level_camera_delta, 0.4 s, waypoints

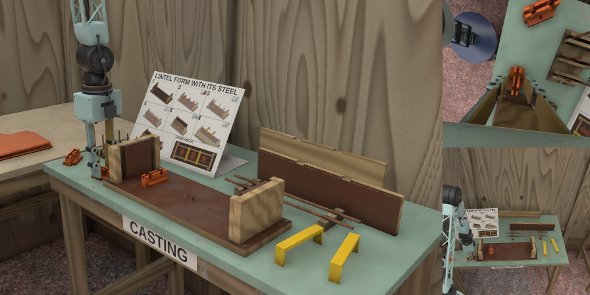R -358 574 1359, 0 100 0, 56 0 83, 44. Base. Camera 1462, 1 35 94, 100 -2 0

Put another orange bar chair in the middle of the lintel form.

R500500500501500500469 B500500500
